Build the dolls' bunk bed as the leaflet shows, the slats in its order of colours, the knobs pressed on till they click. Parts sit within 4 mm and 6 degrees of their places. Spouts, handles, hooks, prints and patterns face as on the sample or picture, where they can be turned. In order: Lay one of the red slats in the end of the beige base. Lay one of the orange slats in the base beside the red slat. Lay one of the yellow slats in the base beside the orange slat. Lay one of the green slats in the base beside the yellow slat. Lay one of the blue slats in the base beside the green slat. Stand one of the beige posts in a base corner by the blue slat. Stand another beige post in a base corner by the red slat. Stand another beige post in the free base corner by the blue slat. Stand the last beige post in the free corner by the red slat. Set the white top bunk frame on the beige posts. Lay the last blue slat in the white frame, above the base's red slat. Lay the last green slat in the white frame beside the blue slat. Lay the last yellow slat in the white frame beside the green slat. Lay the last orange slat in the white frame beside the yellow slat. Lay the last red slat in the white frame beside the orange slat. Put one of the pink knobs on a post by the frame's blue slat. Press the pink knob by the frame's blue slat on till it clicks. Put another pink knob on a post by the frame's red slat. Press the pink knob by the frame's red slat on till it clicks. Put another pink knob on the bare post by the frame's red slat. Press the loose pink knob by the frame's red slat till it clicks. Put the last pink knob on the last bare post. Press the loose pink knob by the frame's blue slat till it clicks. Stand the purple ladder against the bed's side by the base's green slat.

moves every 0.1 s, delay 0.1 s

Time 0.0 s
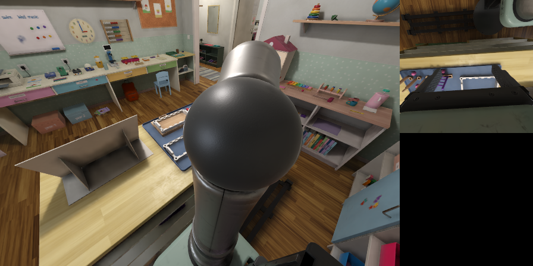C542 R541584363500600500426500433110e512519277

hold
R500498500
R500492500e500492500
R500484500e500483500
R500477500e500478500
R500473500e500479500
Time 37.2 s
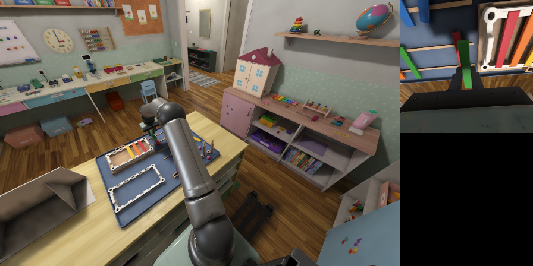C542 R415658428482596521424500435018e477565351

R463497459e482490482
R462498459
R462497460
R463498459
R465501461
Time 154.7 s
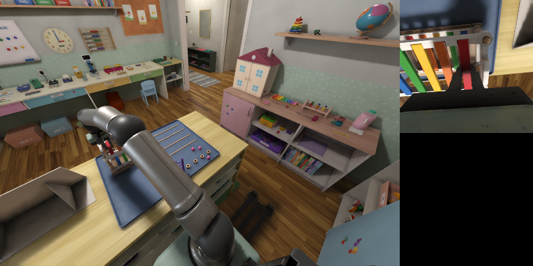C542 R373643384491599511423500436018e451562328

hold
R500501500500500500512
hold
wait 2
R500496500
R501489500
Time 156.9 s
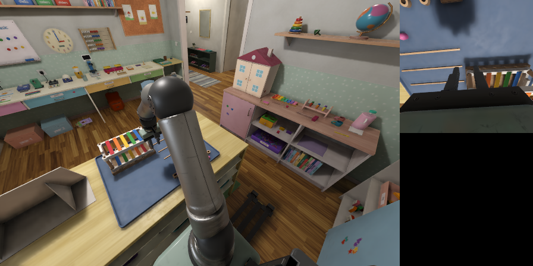C542 R442641387495600506425500434035e488534322

R554509503
R553509503499500498500
R553508502499499498500
R553509503
R554509503499500499500
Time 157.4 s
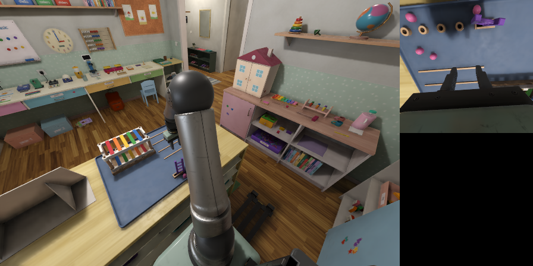C542 R471646389497600504425500433040e500531322

R554510503499500499500
R553511503498499499500
R553514503
R551518503499500498500
R546524502
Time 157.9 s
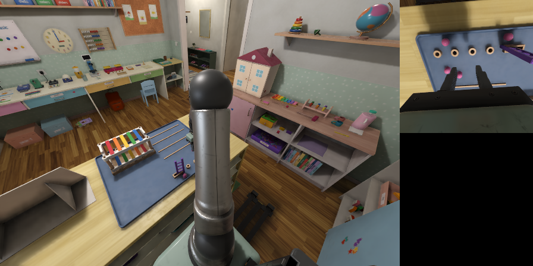C542 R501652391498600501426499433040e510532325

R536530502499500499500
R524529501
R511523501
R502515500
hold
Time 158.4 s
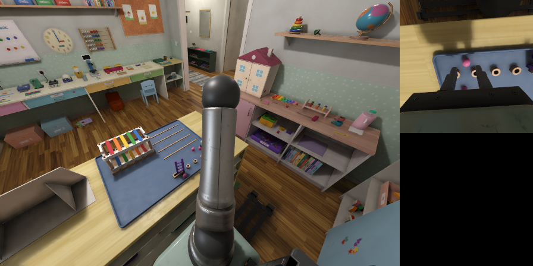C542 R517666392500600500426500433040e516538334

R500501500
hold
hold
R500510500
R500520500
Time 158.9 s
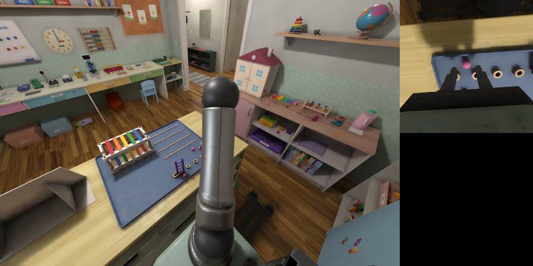C542 R517668392500600500426500433040e516539335

R500523500
R500521500
R500513500
hold
hold
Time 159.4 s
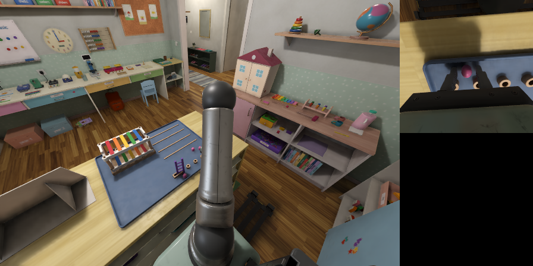C542 R517678392500600500426500433040e516544341

R500500500500500500460
R500500500
hold
hold
hold
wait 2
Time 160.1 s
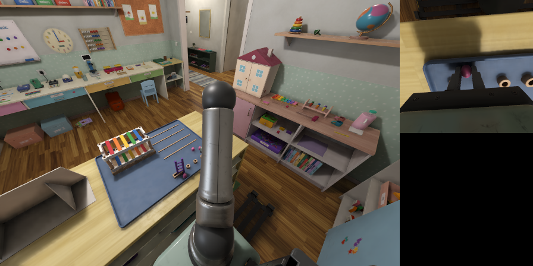C542 R517678392500600500426500433021e516544342

hold
R499499500
R499493500
R497485500
R487474502
R475467503
R465466504
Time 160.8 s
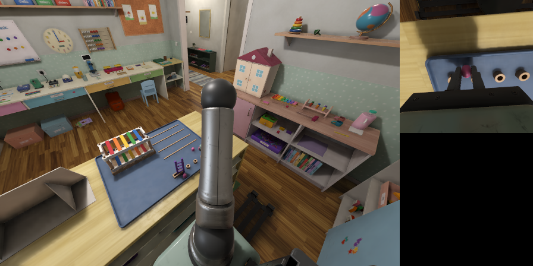C542 R515672392500600500426500433021e515540338

R458470506
R454474507
R453477506
R453478507
R452479507
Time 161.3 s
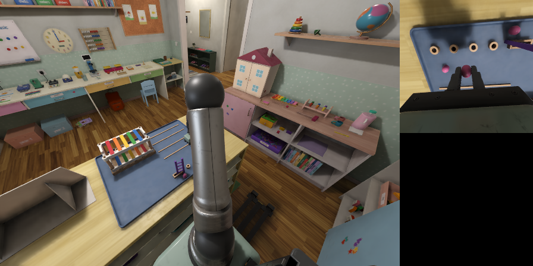C542 R492656395500600500426500433021e505535330

R451480507
R451481506
R450481506
R451481507
R451481507
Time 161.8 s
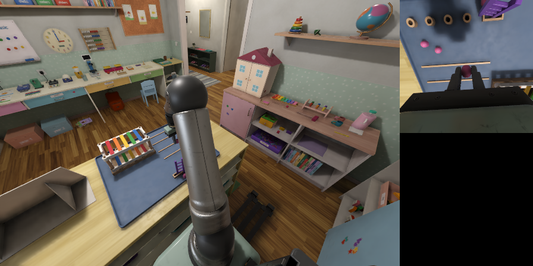C542 R465644398500600500426500433021e494536329

R451482507
R453483506
R454485506
R456487506
R458491506
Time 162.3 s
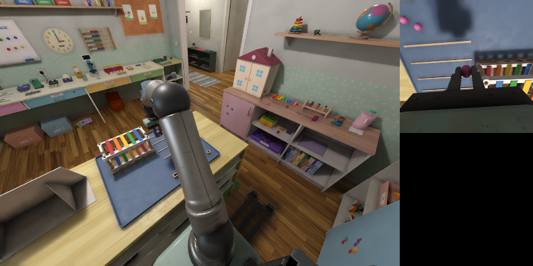C542 R439635402500600500426500433021e483541331

R464498505
R471505504
R484511502
R495513501
R500509500
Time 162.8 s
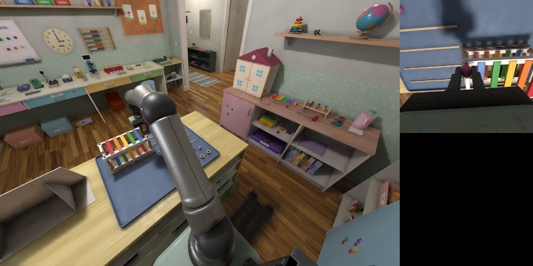C542 R422635404500600500426500433021e474549335

hold
hold
hold
R500501500
R500502500
R500503500
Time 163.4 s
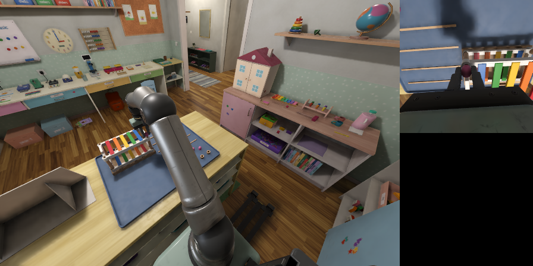C542 R422637404500600500426500433021e474550336

R500504500
R500505500
R500505500
R500505500
R500505500
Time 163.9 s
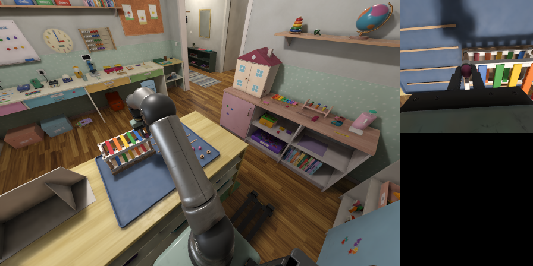C542 R422639404500600500426500433021e473550336

R500505500
R500505500
R500508500
R500510500
R500512500
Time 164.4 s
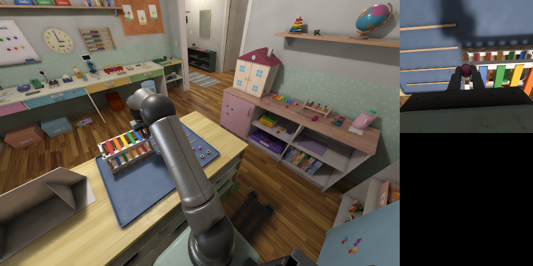C542 R421641404500600500426500433021e473551337

R500514500
R500501500
hold
hold
hold
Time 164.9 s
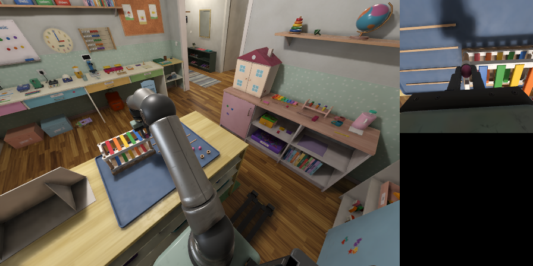C542 R422641404500600500426500433021e473551336

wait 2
R500501500
R500503500
R500506500
R500508500
R500510500
R500513500
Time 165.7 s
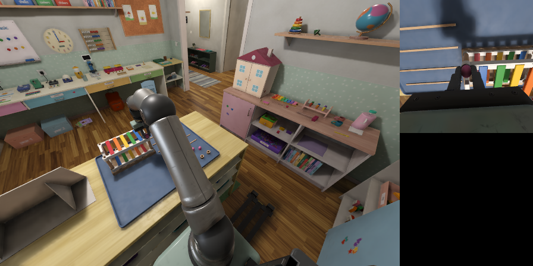C542 R421641405499600500426500433021e473551337

R500515500
R500517499
R500518499
R501518499
R501520499
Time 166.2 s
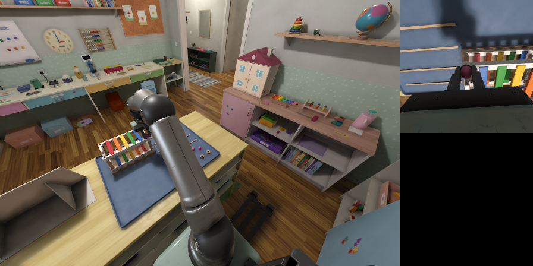C542 R421642405499600501426500433022e473551337

R501522500
R500524499
R499502501500500500500
R500502501499500499500
R500502500
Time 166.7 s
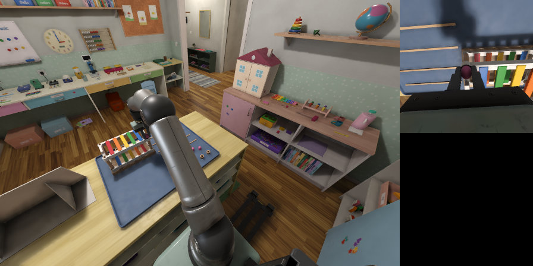C542 R421642405499600501426500433021e472551337

R500502499500500500500
hold
R500502500
R500500500
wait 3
R500500500500500500513
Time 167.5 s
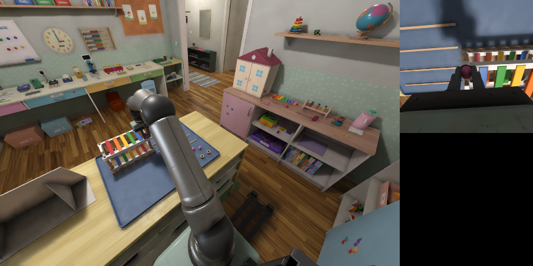C542 R421642404500600500426500433021e473551337

hold
hold
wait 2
R500497500
R501492499
R501484499
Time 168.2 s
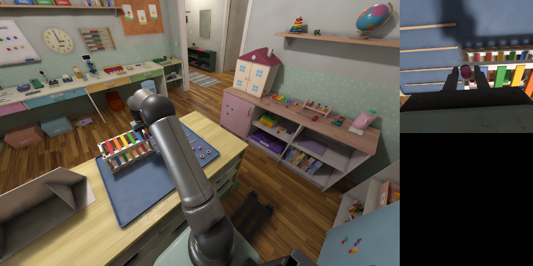C542 R421641404500600500426500433034e473551336

R500478500
R500482501
R500490501
hold
hold
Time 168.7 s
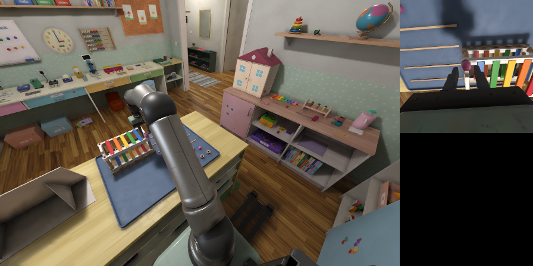C542 R422633404500600500426500433034e474549335

R500500500500500499466
hold
hold
hold
hold
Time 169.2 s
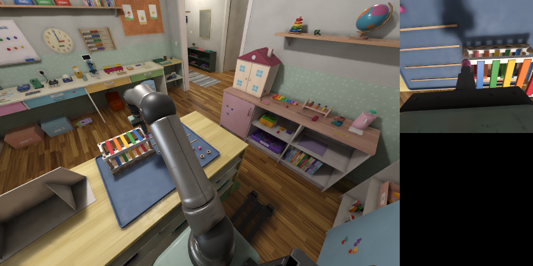C542 R422633404500600501426501433000e474549335

hold
R500501500
R500503500
R500505500
R500506500
R500505500
R500505500
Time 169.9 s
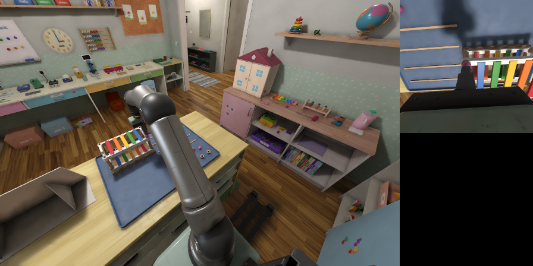C542 R422635404500600500426501433000e474549335

R500506500
R500508500
R500510500499500500500
R500513500
R500515500
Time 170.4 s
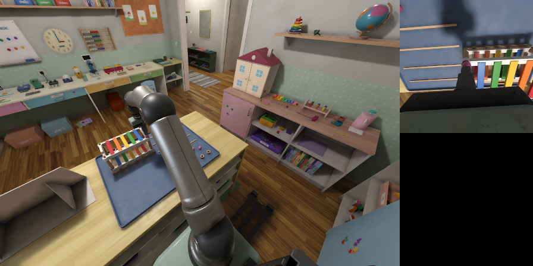C542 R421635405500600501426500433000e473550336

R500517500
R500520499
R500522499
R499501501500500500500
R500501500499500499500
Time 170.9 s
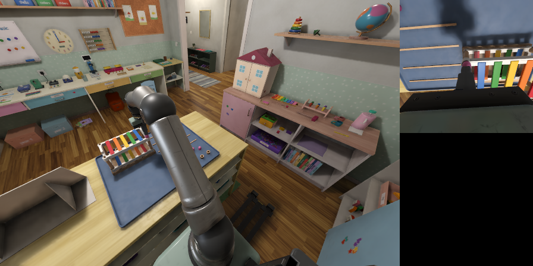C542 R421636405499600501426500433000e473550336

R500502500
hold
hold
hold
R500495499
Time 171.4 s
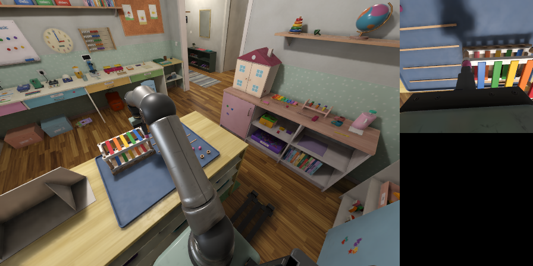C542 R421635405500600501426500433000e473550335

R500490499
R500491500
hold
hold
hold
